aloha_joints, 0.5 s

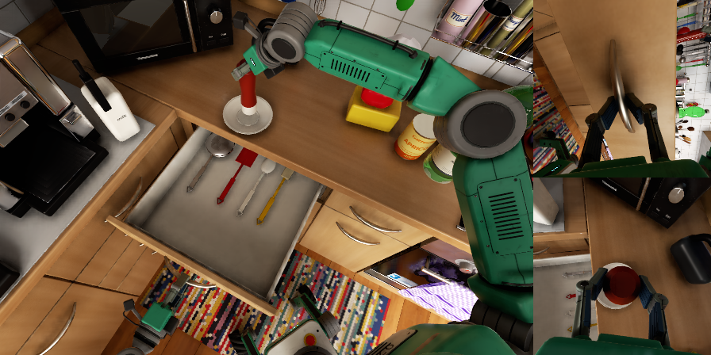R joints 124 14 53 56 -61 -55 23, 756 -169 360, 59 12 -80, 20 -98 0, 46. L joints 22 64 128 119 -51 -9 14, 454 201 47, 52 -83 -21, 10 -18 98, 12. Torso joints 215. Base. Camera 275 103 872, 35 -28 -89, -53 -85 5
[0.392, 1.119, 2.231, 2.084, -0.891, -0.160, 0.249, 0.10, 2.168, 0.243, 0.924, 0.970, -1.066, -0.953, 0.404, 0.40, 0.215, 0.000, 0.000, 0.000]

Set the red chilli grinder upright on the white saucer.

[0.378, 1.125, 2.245, 2.086, -0.885, -0.166, 0.243, 0.00, 2.159, 0.246, 0.914, 0.981, -1.071, -0.932, 0.411, 0.31, 0.215, 0.000, 0.000, 0.000]
